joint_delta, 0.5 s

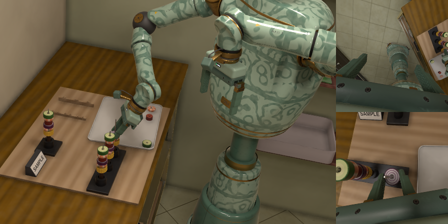R joints 48 47 -98 103 39 -80 -48, 398 -279 131, 46 -22 -86, -44 -90 0, 32. L joints 127 43 -112 104 151 -107 90, 408 212 560, 0 0 -100, 0 -100 0, 110. Torso joints 601. Base. Camera 1271 1033 1254, -54 -64 -54, -80 58 12

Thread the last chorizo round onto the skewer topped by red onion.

R501503500501506505495516 L500500500500500500500500 B500500500
